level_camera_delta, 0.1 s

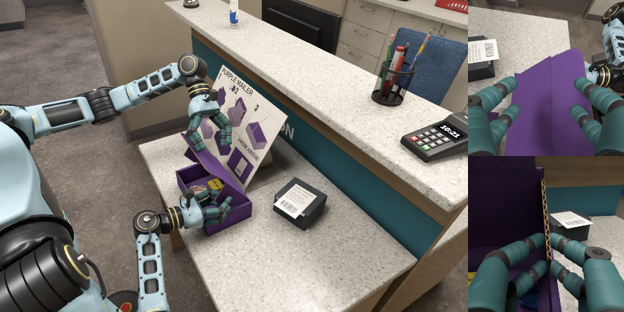R -23 641 547, 88 11 46, 46 2 -89, 0, tips 19 -7 131, 19 8 130, -19 9 131, -19 -5 131. L -58 504 639, 25 70 -67, -86 -15 -48, 62, tips 18 39 131, 19 -39 131, -19 -39 131, -19 37 131. Base. Camera 746, 0 65 76, 100 0 0

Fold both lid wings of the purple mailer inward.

R501500500500500500500t500506497i500488494m500484492r500510495 L487522493497500507501t500500500i500500500m500500500r500502500
